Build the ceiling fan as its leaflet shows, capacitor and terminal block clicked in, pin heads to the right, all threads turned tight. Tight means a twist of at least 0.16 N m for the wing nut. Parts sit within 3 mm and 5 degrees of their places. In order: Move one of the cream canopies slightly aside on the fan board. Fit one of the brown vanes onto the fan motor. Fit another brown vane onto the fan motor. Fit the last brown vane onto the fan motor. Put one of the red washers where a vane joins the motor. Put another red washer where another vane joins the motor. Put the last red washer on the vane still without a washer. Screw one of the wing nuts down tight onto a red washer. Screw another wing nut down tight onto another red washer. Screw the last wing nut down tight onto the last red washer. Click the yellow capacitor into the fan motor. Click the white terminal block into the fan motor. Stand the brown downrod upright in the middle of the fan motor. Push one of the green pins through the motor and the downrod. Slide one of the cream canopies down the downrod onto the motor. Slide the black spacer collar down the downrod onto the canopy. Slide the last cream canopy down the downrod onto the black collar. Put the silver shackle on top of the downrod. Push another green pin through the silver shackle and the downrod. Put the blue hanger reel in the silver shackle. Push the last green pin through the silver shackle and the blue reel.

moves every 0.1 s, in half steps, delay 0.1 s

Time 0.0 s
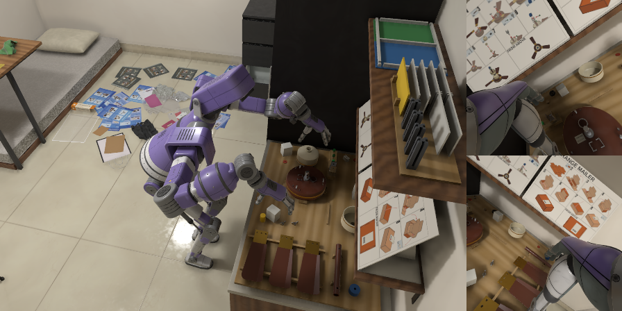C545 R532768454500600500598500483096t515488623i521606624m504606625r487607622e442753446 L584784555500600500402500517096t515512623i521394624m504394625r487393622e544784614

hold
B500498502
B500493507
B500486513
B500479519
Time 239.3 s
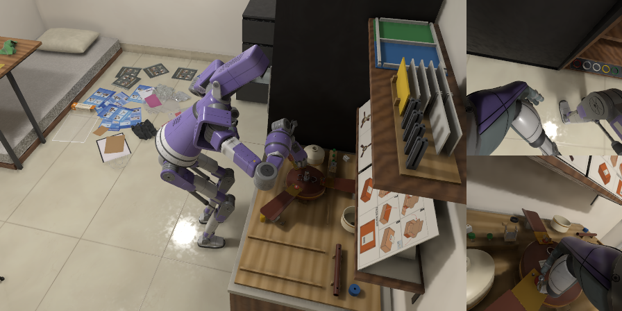C545 R575826560516598510558499419007t511531624i516561625m507544574r490540566e528788505 L481917688442560445435425486096t515512623i521394624m504394625r487393622e439819713

hold
Rt515510497
hold
R501500498500496500500t515505497i498504500
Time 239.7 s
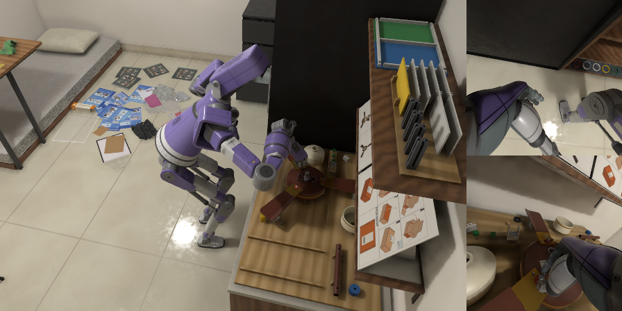C545 R575826560514598510563499423006t513532624i515562625m507544574r490540566e527789505 L481917688442561445435425486096t515512623i521394624m504394625r487393622e439819712

R501500498499486502500t516498498i498511500
R503500499497472505500t516494498i497515500
R504498500493456508500t515493499i498515500
R507494504493440508500t511493499i500505500
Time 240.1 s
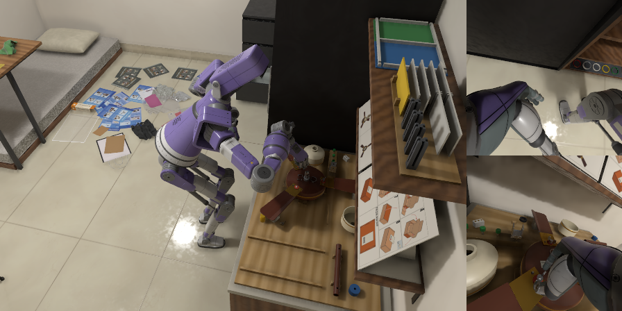C545 R575826559511599510574499433019t522525623i514574626m507544574r490540566e525788502 L481917687442561446435425486096t515512623i521394624m504394625r487393622e439819712

R504490502491432509500t499496500i501498500
R500480500489432508500t489496501
R496474498488438505500t488498502i501497500
R484470487494446503500t491499501e451470469
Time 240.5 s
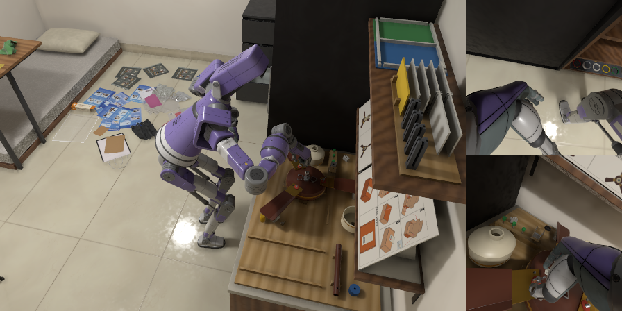C545 R575823560501600504597500475024t522520623i515575625m507544574r490540566e518784497 L481917688442561445435425486096t515512623i521394624m504394625r487393622e439819712

R463468464501462503500
R449470447503476504500t498500500
R452476446503482504500
R462482445504484505500
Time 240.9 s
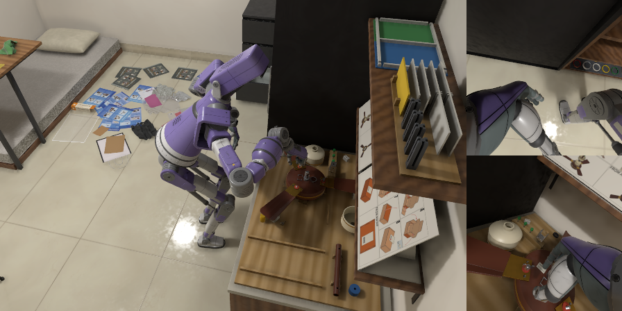C545 R567817551498600503600502501024t516520624i515574625m507544574r490540566e503778488 L481917688442561445435425486096t515512623i521394624m504394625r487393622e439819712

R465484431504482505500
R465486410506480506500
R470492395506478506500
R480500387506478506500
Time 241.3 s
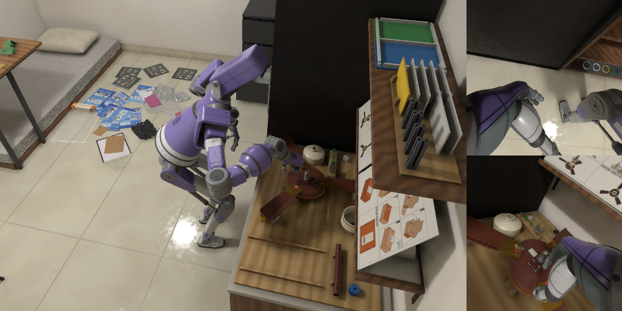C545 R560814535494600506599505515024t515520624i515574625m507544574r490540566e481772483 L481917688442561445435425486096t515512623i521394624m504394625r487393622e439819712

R489508382506482506500e442492502
R500518382509484505500e474504502
R509526382509486505500
R515536385511488506500
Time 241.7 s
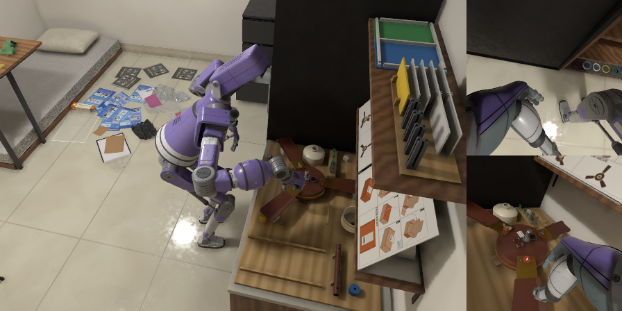C545 R558816509489599512596507528024t515520624i515574625m507544574r490540566e468770483 L481917688442561445435425486096t515512623i521394624m504394625r487393622e439819712

R517546389513490505500
R512552398517492502500
R502552412521496503500
R487550436525498504500
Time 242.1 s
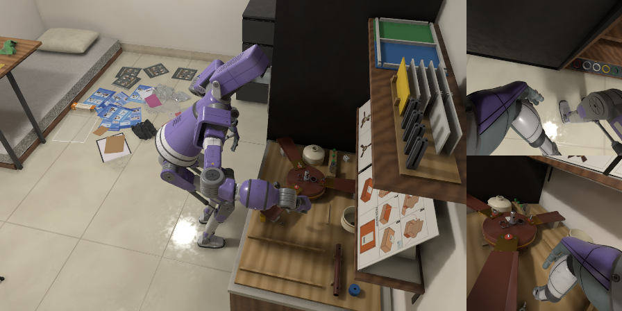C545 R561826487485596523593506535024t515520624i515574625m507544574r490540566e475772483 L481917688442561445435425486096t515512623i521394624m504394625r487393622e439819712

R469542465528498504500
R457534488528498504500
R456522501524500502500
R468514505517500502500
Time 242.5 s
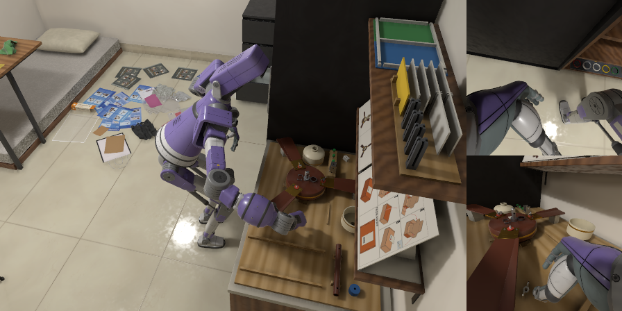C545 R554834482482589542593501538024t515520624i515574625m507544574r490540566e479775483 L481917688442561445435425486096t515512623i521394624m504394625r487393622e439819712

R483506502
R495502502502500501500
hold
hold
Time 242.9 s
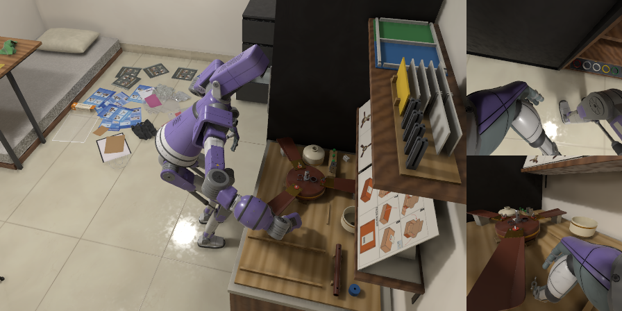C545 R551835482481587547593500538024t515520624i515574625m507544574r490540566e478774483 L481917688442561445435425486096t515512623i521394624m504394625r487393622e439819712

R499514506
R497528514
R496532516
R494530515
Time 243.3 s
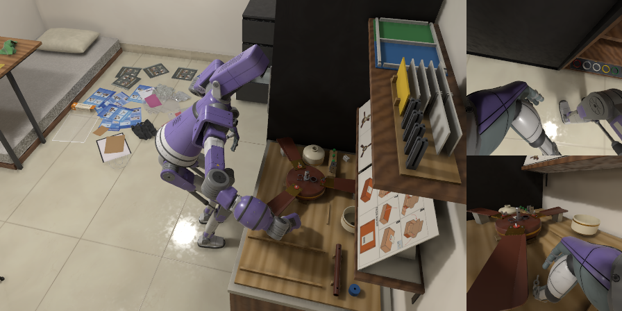C545 R550839484481586546593500538024t515520624i515574625m507544574r490540566e478774483 L481917688442561445435425486096t515512623i521394624m504394625r487393622e439819712

R495524513
R494520511
R496512507
hold
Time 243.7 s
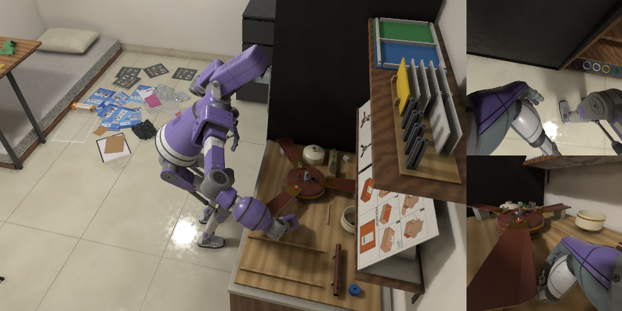C545 R549844487481587546593500538024t515520624i515574625m507544574r490540566e477775483 L481917688442561445435425486096t515512623i521394624m504394625r487393622e439819712

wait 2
Rt500505500i500495500
hold
Ri500495500
Rt500504500i500494500
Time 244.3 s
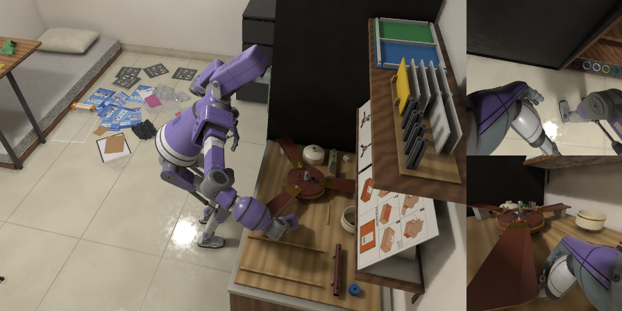C545 R549844487481587546593500537018t515524624i515570626m507544574r490540566e477775483 L481917688442561445435425486096t515512623i521394624m504394625r487393622e439819712

Rt500504500
Rt500502499i500497499
Rt500506498i501494498m500500498r500500498
Rt500508498i501492498m500500497r500500497
Rm500500497
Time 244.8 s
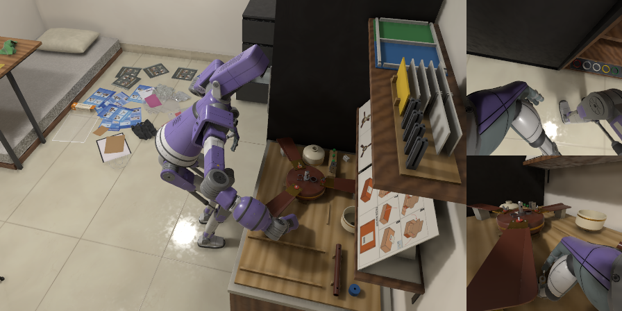C545 R549844487481587546593500537016t515525624i515567625m507544573r490540565e477775483 L481917688442561445435425486096t515512623i521394624m504394625r487393622e439819712

Rt501508498i501492498m500500497r500500497
Rm500500497r500500497
Rm500500497
Rm500500497r500500497
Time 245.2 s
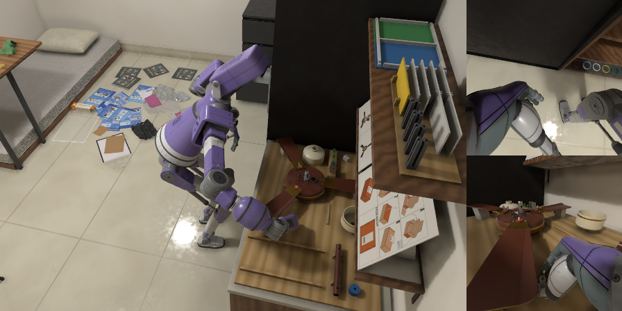C545 R549844487481587546593500537016t515525624i515567625m507544569r490541561e477775483 L481917688442561445435425486096t515512623i521394624m504394625r487393622e439819712

R505492491500498500500
R514478478t500508499m500500497r500501497
R535468485500496500500
R559466516500492500500m500500497r500501498
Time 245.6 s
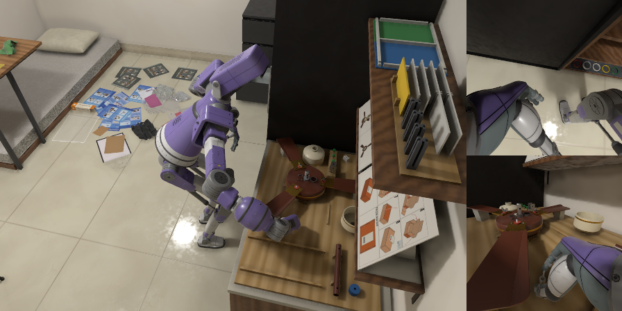C545 R551841484481587546592500538016t515525624i515567625m507544565r490541558e479775483 L481917688442561445435425486096t515512623i521394624m504394625r487393622e439819712

R570474538500488500500
R562488541498490499500
R558500540498490499500t501509498m500501499r500501499
R561510542498490499500
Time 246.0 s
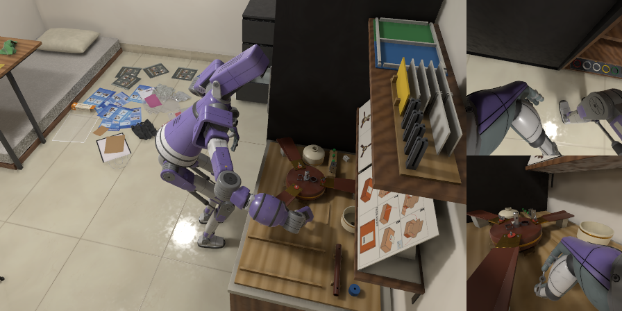C545 R565837492477587544589500545016t515525624i515567625m507544563r490542556e489778484 L481917688442561446435425486096t515512623i521394624m504394625r487393622e439819712

R559516541500490500500e558512518
R547518535500492500500
R530510521
R511506508
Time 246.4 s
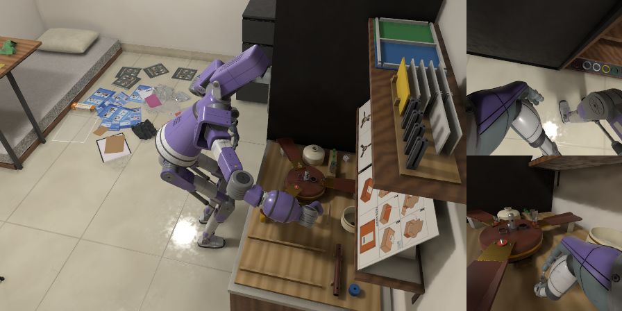C545 R576840500474587542586500551016t515525624i515567625m507545563r490543556e501781488 L481917688442561445435425486096t515512623i521394624m504394625r487393622e439819713

hold
hold
hold
R500510500497498501500
R500518500496498503500
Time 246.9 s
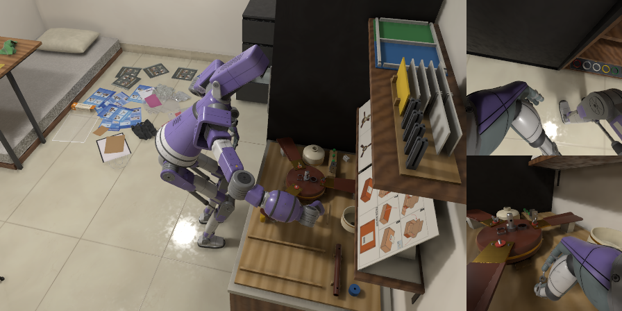C545 R577840500475587542586500551016t515525624i515567625m507545563r490543556e503782488 L481917688442561445435425486096t515512623i521394624m504394625r487393622e439819713

R500518500498500504500
R499514497
hold
hold
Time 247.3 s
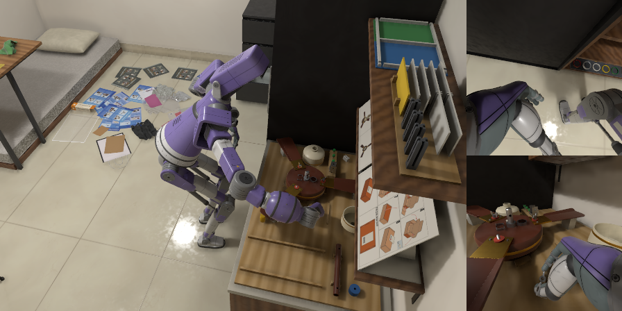C545 R577843500473587541586502552016t515525624i515567625m507545563r490543556e504783489 L481917688442561445435425486096t515512623i521394624m504394625r487393622e439819713

hold
hold
Rt501506499i501494499
Rt500502500i500498500
Rt500499500i500501500
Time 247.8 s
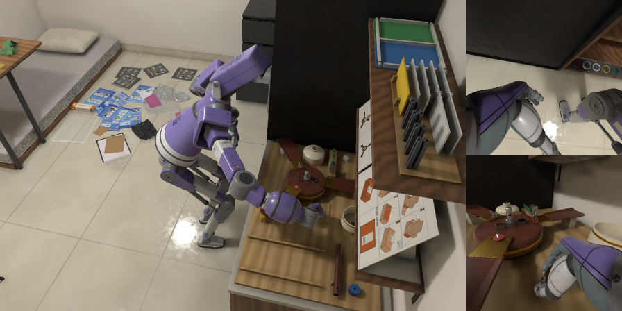C545 R577844500473587541586502552016t515525624i515567625m507545563r490543556e504783489 L481917688442561445435425486096t515512623i521394624m504394625r487393622e439819713

Rt500499500i500501500
Rt500498500i500502500
Rt500498500i500502500
Rt500497500i500503500
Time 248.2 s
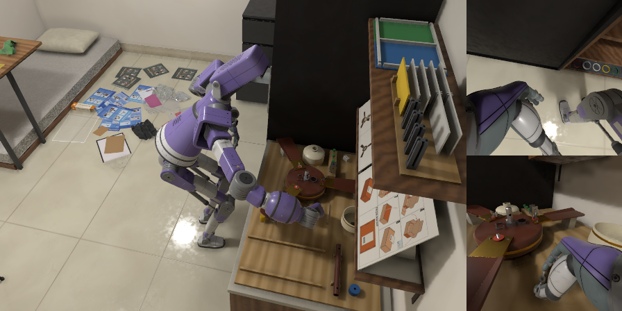C545 R577844500473587541586502552019t515523624i515569625m507545563r490543556e504783489 L481917688442561445435425486096t515512623i521394624m504394625r487393622e439819713

Ri500503500m500499504r500499504
Rt500498500i500503500m500499506r500498506
Rm500500506r500498508
Rm499500506
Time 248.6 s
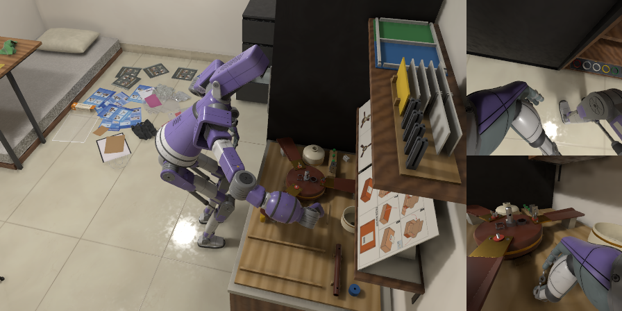C545 R577844500473587541586502552023t515520624i515573625m507544567r490541560e504783489 L481917688442561445435425486096t515512623i521394624m504394625r487393622e439819713

Rm499500506r500500504
Rr500500502
Rm500500502
Rm500500501r500500501
R500498500t500503500i500497500
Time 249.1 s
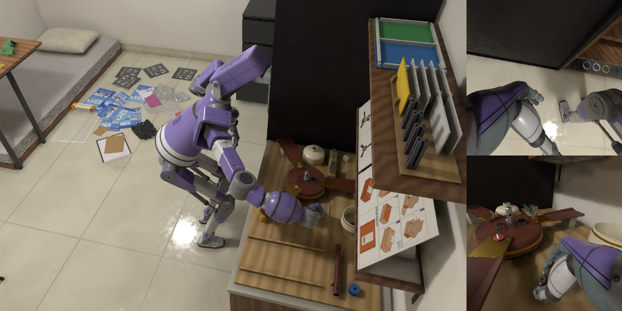C545 R577844500473587541586502552024t515520624i515574626m506544574r490540565e504783489 L481917688442561445435425486096t515512623i521394624m504394625r487393622e439819713

R500480500t500505500i500495500
R499462502498496499500i500495500
R501460503492484493500t500504500i500494500
R501468503487470491500t500504500i500494500
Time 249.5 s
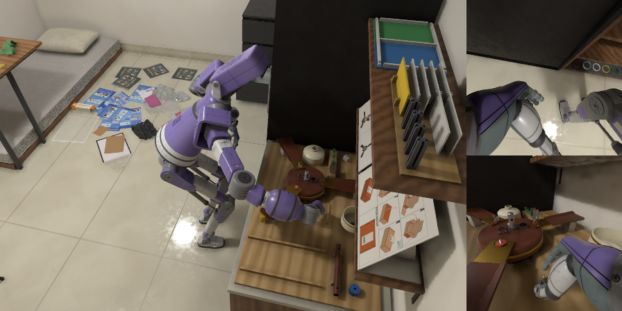C545 R576838500473588539584502554017t515525624i515570626m506543574r490540566e503782489 L481917688442561445435425486096t515512623i521394624m504394625r487393622e439819713

R502482505486462488500t500504500
R500492504485462485500t500504499i500495499
R500498504487464486500t501515496i502484495m500500498r500500498
R498496504489468487500t500502499i500497499m500500501r500499500
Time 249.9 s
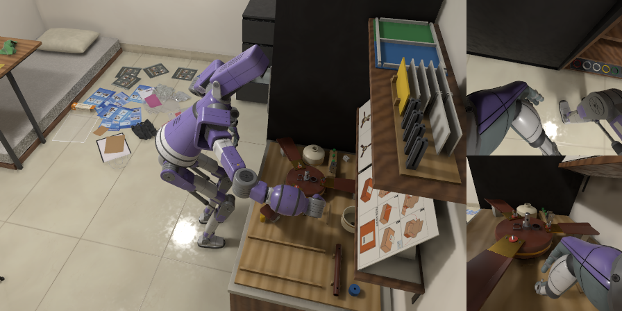C545 R577835500474594522567501574009t515530624i516563625m506544574r490540566e506780490 L481917688442561445435425486096t515512623i521394624m504394625r487393622e439819713

R498498504491470488500t501508498i501492498m500500498r500500498
R498498504492470486500t499493502i498509502m500500501r500500501e508490502
R500498504492468485500i499508502
R499498502491466484500
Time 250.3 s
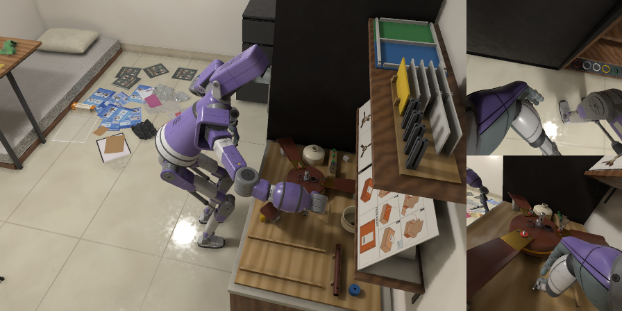C545 R577835501480597510548501588003t515534623i516559624m506544573r490540565e508779490 L481917688442561445435425486096t515512623i521394624m504394625r487393622e439819712

R497498501492466485500
R496498503494470485500
R498498504497470485500
R497498501498468483500
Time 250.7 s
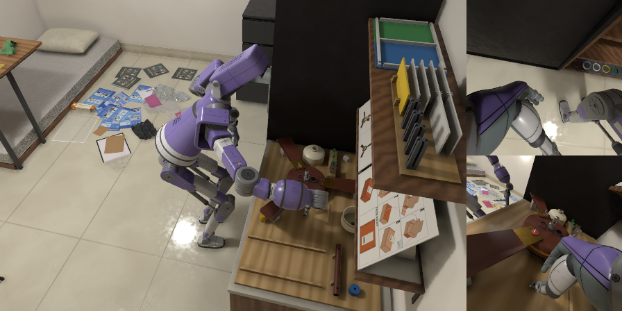C545 R576835501491600501526501597010t515529624i515564625m506544574r490540566e508779490 L481917688442561445435425486096t515512623i521394624m504394625r487393622e439819712

R497498501498466483500
R497498501498468483500
R497498501500470484500
R498498499500470484500
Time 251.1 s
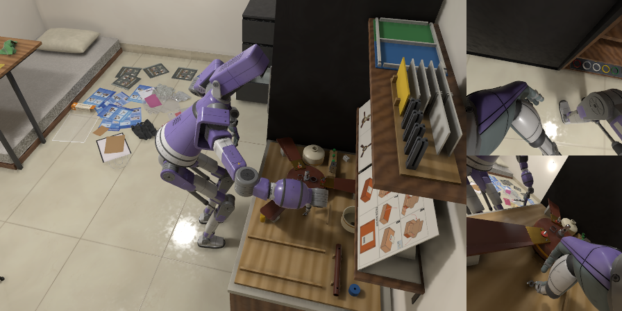C545 R577834501504600499501501600010t515529624i515564625m506544574r490540566e508779490 L481917688442561445435425486096t515512623i521394624m504394625r487393622e439819712

R498500499502468483500
R497500501503466481500
R496500498504468484500
R496498498504470484500
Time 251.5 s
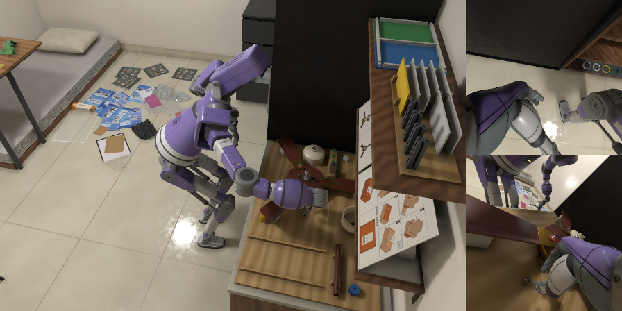C545 R576834501517599504477500597010t515529624i515564625m506544574r490540566e508780490 L481917688442561445435425486096t515512623i521394624m504394625r487393622e439819712

R498498499507466483500
R498498499508462481500
R499500497506468485500e509498505
R499500497506476489500
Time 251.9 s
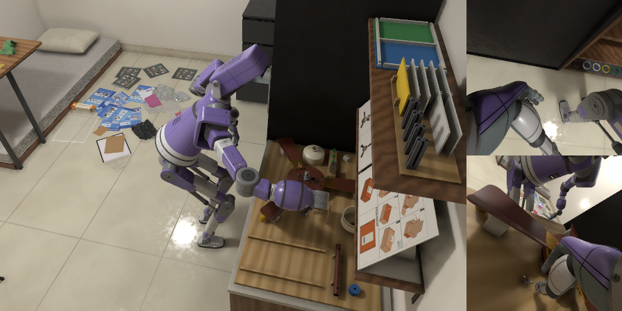C545 R576833501527595514453500588010t515529624i515564625m506544574r490540566e509780491 L481917688442561445435425486096t515512623i521394624m504394625r487393622e439819712

R500500500503488495500
hold
R500500500500500500500
hold
R500502500
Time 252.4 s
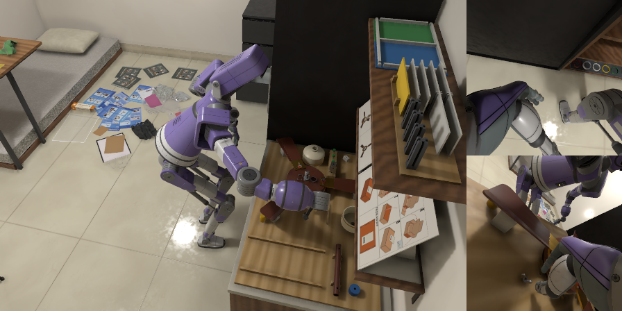C545 R576833501529594518446500584010t515529624i515564625m506544574r490540566e510780491 L481917688442561445435425486096t515512623i521394624m504394625r487393622e439819712

R502516501
R504530500
R506536501
R506534501
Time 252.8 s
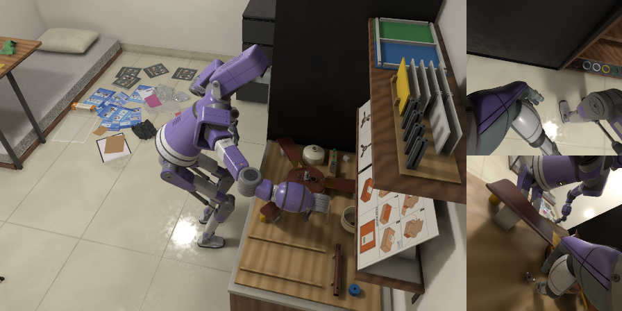C545 R577837501529594518446500584010t515529624i515564625m506544574r490540566e511781492 L481917688442561445435425486096t515512623i521394624m504394625r487393622e439819712

R505530503
R504524502
R502512501
hold
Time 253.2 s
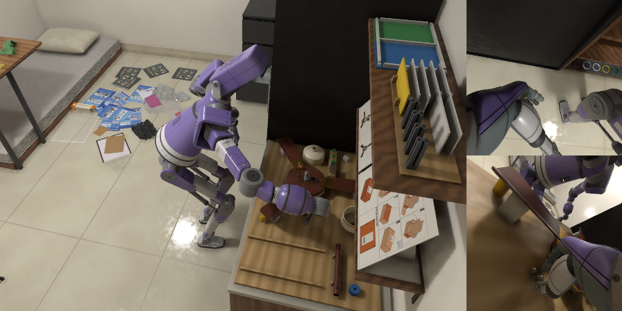C545 R578843501529594518446500584010t515529624i515564625m506544574r490540566e513784493 L481917688442561445435425486096t515512623i521394624m504394625r487393622e439819712

hold
Rt500502500i500497500
Rt500504500i500495500
Rt500504500i500495500
Rt500504500i500495500
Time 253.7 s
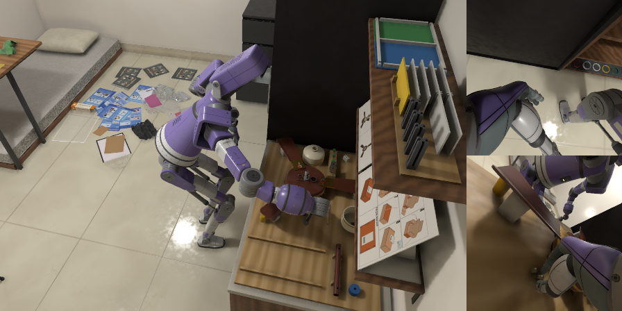C545 R578843502529594518446500584006t515532624i516561626m506544574r490540566e513784493 L481917688442561445435425486096t515512623i521394624m504394625r487393622e439819712

Rt500504500i500495500
Ri501495500
Rt500504500i501494500
Rt500504500i501495499
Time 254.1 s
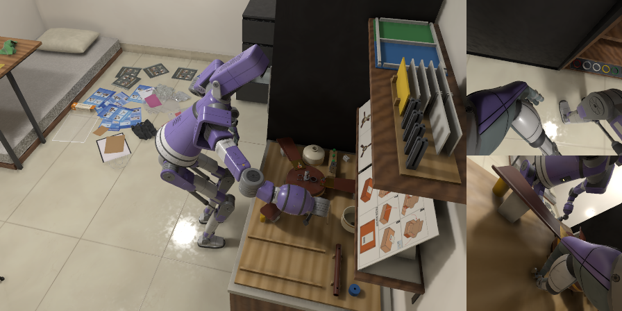C545 R578843502529594518446500584000t515536624i516555626m506544574r490540566e513784493 L481917688442561445435425486096t515512623i521394624m504394625r487393622e439819712

R500502500t500504500i500496499
Rt500501499i500497499
Rt501505498i501493498m500500498r500500498
Rt502508497i502490497m500500497r500500497
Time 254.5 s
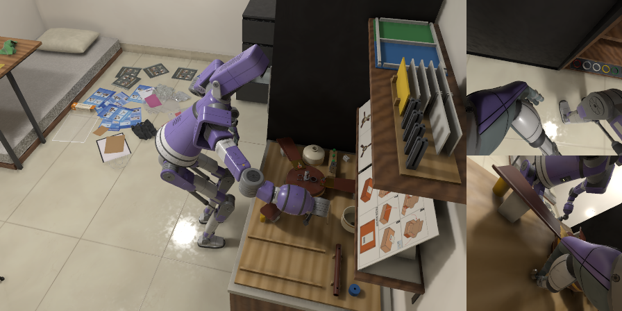C545 R578844502529594518446500584000t515537624i516553626m506544574r490540566e513784493 L481917688442561445435425486096t515512623i521394624m504394625r487393622e439819712

Rm500500497
Rm500500497r500500497
R500500500t501508497m500500497r500500497
Rm500500497
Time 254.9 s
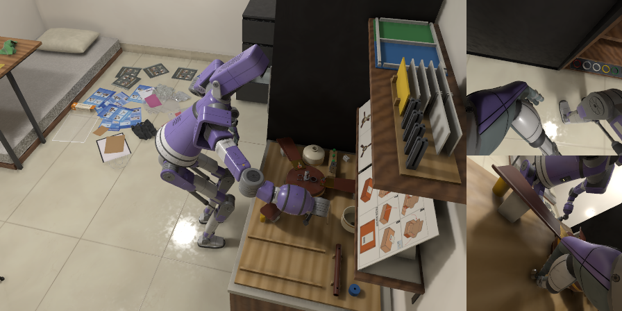C545 R578844502529594518446500584000t515538624i517551626m506544570r490540562e513784493 L481917688442561445435425486096t515512623i521394624m504394625r487393622e439819712

Rm500500497r500500497
R500496500
R496478498t501508498m500500497r500501497
R495456502
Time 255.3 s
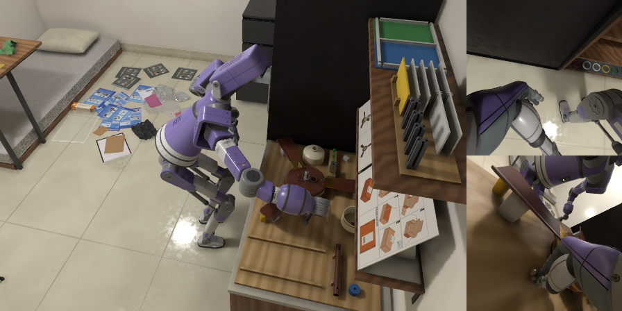C545 R578843502529594518446500584000t515538624i517551626m506544567r490540559e513784493 L481917688442561445435425486096t515512623i521394624m504394625r487393622e439819712

R489434519500502500500m500500497r500501498
R484422542e468468480
R480422562502502501500
R478430579504502500500m500501499r500501499
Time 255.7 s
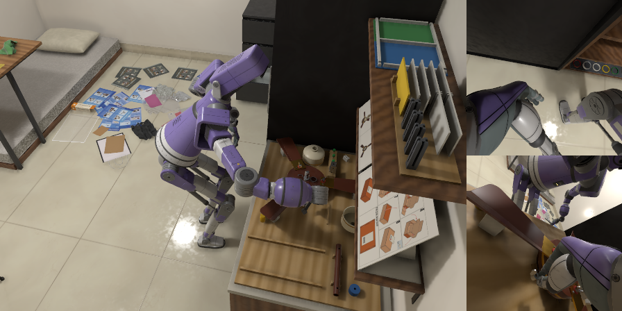C545 R575828508529594518447500585000t515538624i517551626m506544564r490542557e507779490 L481917688442561445435425486096t515512623i521394624m504394625r487393622e439819712

R475456584504502500500
R476476582504504500500
R482498563
R489508546
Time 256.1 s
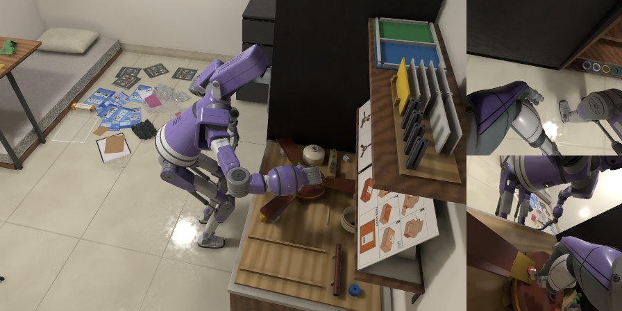C545 R570820525530594519449499586000t515538624i517551626m506545563r490542556e500776487 L481917688442561445435425486096t515512623i521394624m504394625r487393622e439819712

R495508522
hold
hold
hold
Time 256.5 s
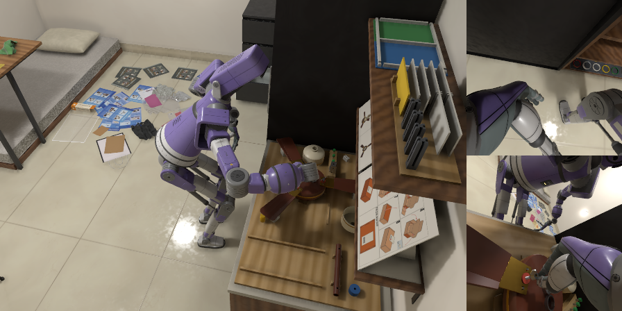C545 R569821529529594520449498586000t515538624i517551626m506545563r490542556e499777487 L481917688442561445435425486096t515512623i521394624m504394625r487393622e439819712

R503504499509500505500
R504508497516500509500
R504510497516500509500
R504510497514500508500
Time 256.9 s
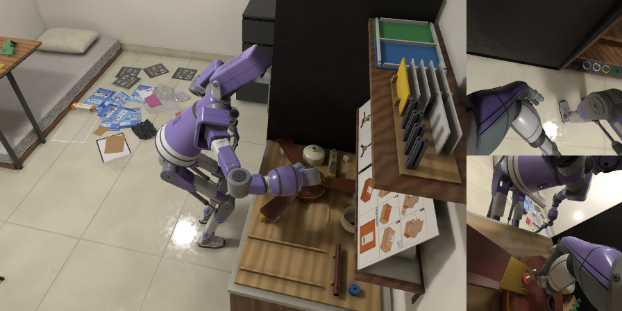C545 R569822529526593527449489586000t515538624i517551626m506545563r490542556e501778487 L481917688442561445435425486096t515512623i521394624m504394625r487393622e439819712

R501508498509500505500
R500510500
R500512500
R500512500
